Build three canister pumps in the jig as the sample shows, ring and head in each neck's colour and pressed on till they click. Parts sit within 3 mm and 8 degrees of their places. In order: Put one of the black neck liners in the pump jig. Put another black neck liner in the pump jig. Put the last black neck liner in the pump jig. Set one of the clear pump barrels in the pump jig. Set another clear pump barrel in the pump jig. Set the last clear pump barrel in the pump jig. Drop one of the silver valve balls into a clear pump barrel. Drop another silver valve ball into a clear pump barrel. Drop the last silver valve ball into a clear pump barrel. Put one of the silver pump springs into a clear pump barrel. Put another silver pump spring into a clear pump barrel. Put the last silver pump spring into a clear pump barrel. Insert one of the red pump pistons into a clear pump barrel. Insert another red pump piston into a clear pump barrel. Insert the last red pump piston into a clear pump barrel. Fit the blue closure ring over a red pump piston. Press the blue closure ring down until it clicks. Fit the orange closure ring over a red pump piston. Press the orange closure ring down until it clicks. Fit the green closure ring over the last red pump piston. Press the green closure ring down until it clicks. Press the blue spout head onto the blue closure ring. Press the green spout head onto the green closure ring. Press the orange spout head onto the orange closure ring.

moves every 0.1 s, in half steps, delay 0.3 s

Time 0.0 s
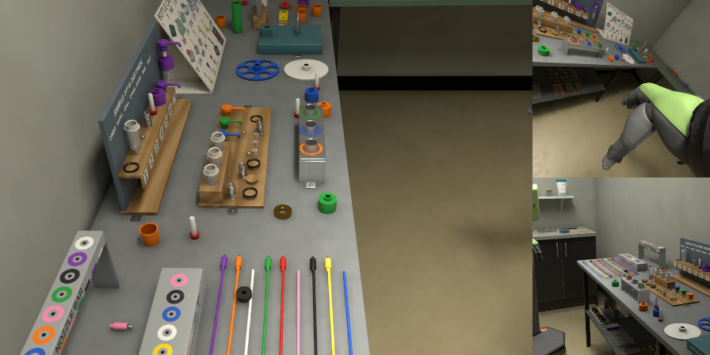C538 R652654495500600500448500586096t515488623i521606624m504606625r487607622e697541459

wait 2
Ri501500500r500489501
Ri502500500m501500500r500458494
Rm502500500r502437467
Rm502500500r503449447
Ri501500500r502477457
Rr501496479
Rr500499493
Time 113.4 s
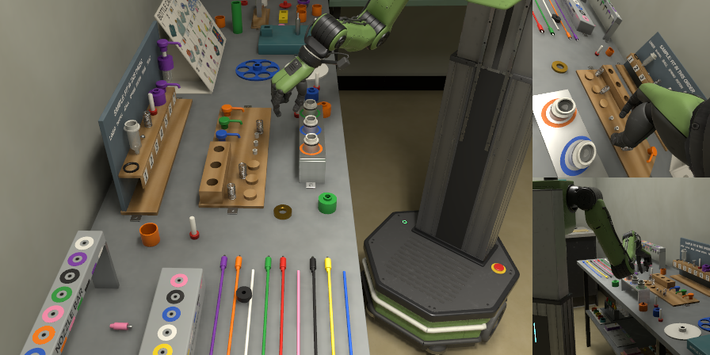C538 R508676547492598516411501454020t515523625i515571626m506543574r490540566e571650611

R452526432509466511500m500500501r500500501
R449526431509466511500r500500501
R448526427510466513500
R446528423508466514500
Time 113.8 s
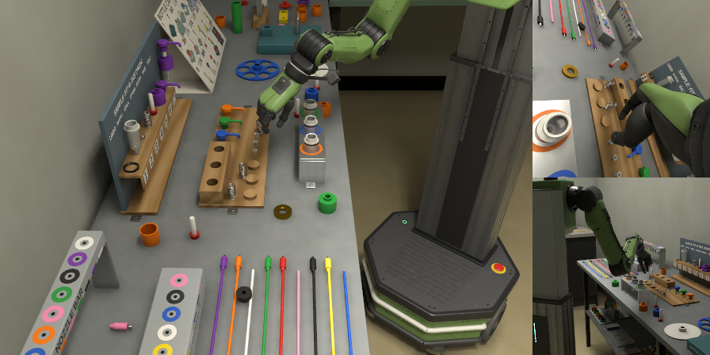C538 R499681534483596521425501434015t515525624i515567625m506543573r490540565e569651597

R443530420509468516500
R441532417507468516500
R444528424507472516500
R457524438506478513500
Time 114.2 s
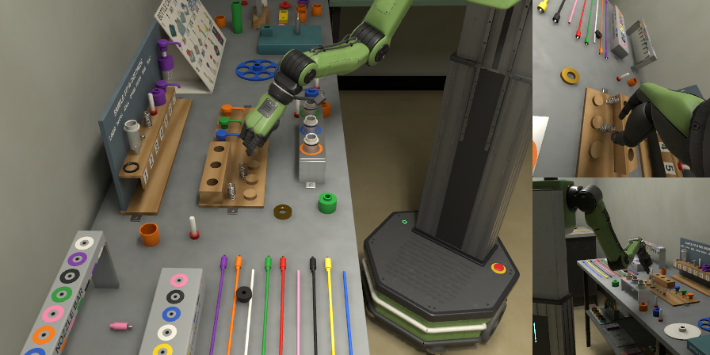C538 R487686519469593522443501418016t515525625i515568626m506543574r490540566e564648582

R471514460502486510500
R489506481
R498502496
hold
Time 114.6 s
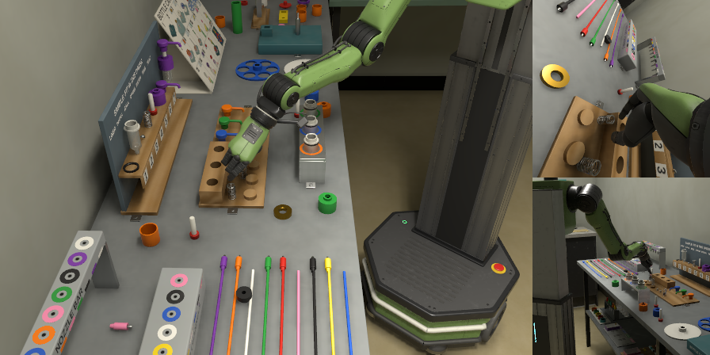C538 R475692504456588520460501408016t515525625i515568626m506543574r490540566e557639567

hold
hold
R503514501
R504528500500498500500
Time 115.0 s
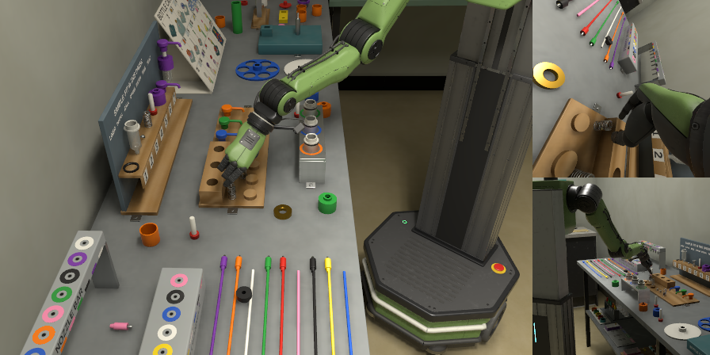C538 R474693502453587518463500407016t515525625i515568626m506543574r490540566e556637565

R504532500
R500524500
R500514500
hold
